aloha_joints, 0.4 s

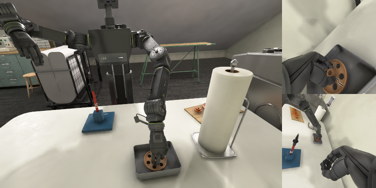R joints 130 62 -116 102 118 -60 -15, 510 -236 381, 0 -1 -100, 65 76 0, 19, tips 13 23 104, 20 56 106, 5 53 105, -9 36 47, -18 35 43. L joints 78 19 -119 41 80 -27 42, 708 211 25, 0 0 -100, -100 0 0, 17, tips 12 -22 104, 20 -51 105, 5 -53 105, -8 -36 47, -18 -35 42. Torso joints 703. Base. Camera 1049 159 487, -89 2 -45, 5 100 -4
[1.355, 0.335, -2.079, 0.723, 1.404, -0.467, 0.727, 0.22, 0.012, -0.022, 0.104, 0.020, -0.051, 0.105, 0.005, -0.053, 0.105, -0.008, -0.036, 0.047, -0.018, -0.035, 0.042, 2.274, 1.083, -2.030, 1.787, 2.059, -1.047, -0.257, 0.23, 0.013, 0.023, 0.104, 0.020, 0.056, 0.106, 0.005, 0.053, 0.105, -0.009, 0.036, 0.047, -0.018, 0.035, 0.043, 0.703, 0.000, 0.000, 0.000]

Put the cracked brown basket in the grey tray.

[1.342, 0.327, -2.077, 0.705, 1.400, -0.459, 0.725, 0.03, 0.013, -0.032, 0.102, 0.019, -0.046, 0.104, 0.005, -0.048, 0.104, -0.009, -0.035, 0.047, -0.018, -0.035, 0.043, 2.274, 1.083, -2.030, 1.786, 2.059, -1.047, -0.257, 0.04, 0.014, 0.033, 0.102, 0.018, 0.047, 0.103, 0.006, 0.052, 0.105, -0.009, 0.036, 0.047, -0.018, 0.035, 0.043, 0.703, 0.000, 0.000, 0.000]
